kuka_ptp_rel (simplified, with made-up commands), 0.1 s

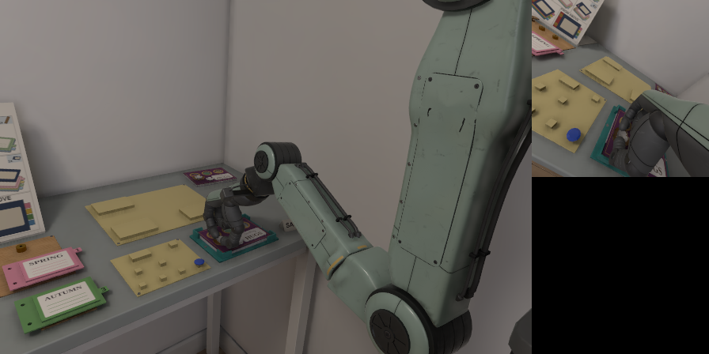R joints 5 -9 122 7 -76 -4, 507 11 13, 1 7 -100, 100 2 2, 5, tips 22 37 128, 24 71 130, 8 52 83, -13 49 73. Torso joints 685. Base. Camera -110 393 461, 72 -58 -37, -60 -80 8

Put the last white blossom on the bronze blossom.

GRIP(11.1)
SET_thumb({thumb_x 0.0, thumb_y -1.7, thumb_z 0.4})
SET_index({index_x -0.5, index_y 1.6, index_z 0.4})
